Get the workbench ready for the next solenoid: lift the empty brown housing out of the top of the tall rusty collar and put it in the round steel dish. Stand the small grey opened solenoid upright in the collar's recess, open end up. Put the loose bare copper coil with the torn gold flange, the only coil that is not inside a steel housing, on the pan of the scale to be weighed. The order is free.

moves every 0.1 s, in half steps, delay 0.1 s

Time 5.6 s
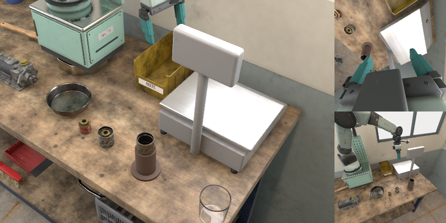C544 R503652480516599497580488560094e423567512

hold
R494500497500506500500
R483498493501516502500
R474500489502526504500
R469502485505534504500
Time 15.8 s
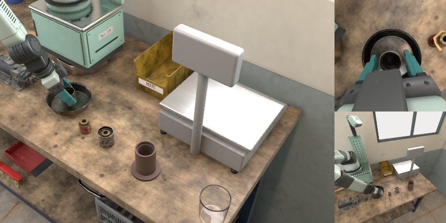C544 R425726497542590514532500405068e369599501

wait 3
R491476496
R485450492500502500527
R493438483501510502500
R512444476503520501500
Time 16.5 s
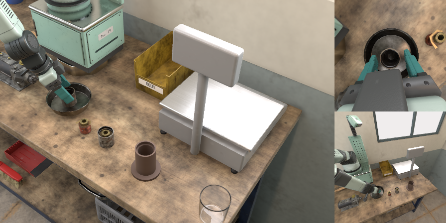C544 R423721496542590514532500405067e367595505

R530462462502528499500
R542484451499532498500
R550498444498534496500
R553504443500536496500
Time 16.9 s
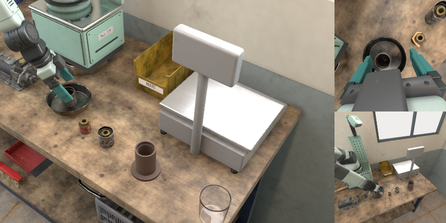C544 R430713487544590505511500401094e372589506

R554508440500538496500
R552510441499538498500
R552512439498538496500
R552512441498536496500
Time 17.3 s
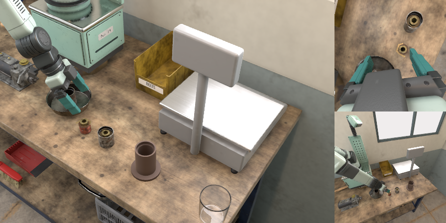C544 R439714476546589494487500401094e378591500

R549512443498536496500
R550514444498534496500
R544512450498530496500
R537510458498526496500
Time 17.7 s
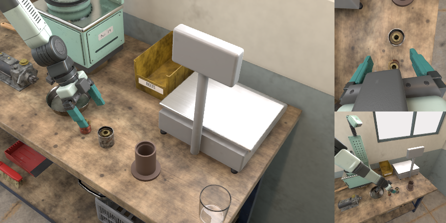C544 R451717463545587480459500409094e390595491

R527508470499520498500
R519506476497514499500
R511502487498508501500
R503500496500504500500
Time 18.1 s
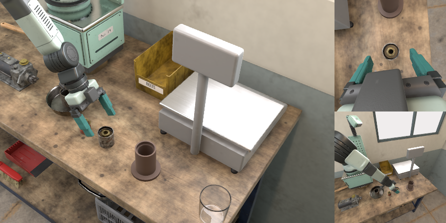C544 R456719457543587474448500415094e394597489

hold
hold
R507520496500498500478e498522488
R514538493e504540478
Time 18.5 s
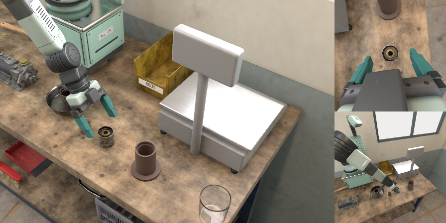C544 R457719456542587473446500416094e395599487

R516544492500500500500
R513538491
R512530493
R509520495
